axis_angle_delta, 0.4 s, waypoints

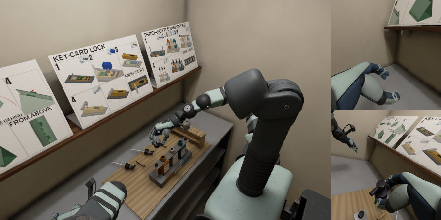R 458 -67 265, -3 46 -89, 81 53 24, 26, tips 13 19 104, 21 58 105, 6 58 105, -9 36 47. L 495 342 226, 75 -17 -64, -21 -98 1, 47, tips 12 -9 104, 20 -69 105, 6 -69 105, -8 -34 55. Base. Camera 19 384 866, 54 -63 -56, -76 -65 -1

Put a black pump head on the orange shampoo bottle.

right position: -0.3 -3.1 1.4; rotation: 0.53 0.75 -0.40 27.5; gripper: 1.1; thumb: 0.2 2.0 -0.6; index: -0.2 -1.0 -0.3; middle: -0.1 -0.9 -0.3; ring: 0.0 0.0 0.0
left position: 0.0 0.0 0.0; rotation: -0.88 0.26 0.39 0.1; gripper: 4.7; thumb: 0.0 0.0 0.0; index: 0.0 0.0 0.0; ring: 0.0 0.0 -0.1
base: 0.0 0.0 0.0
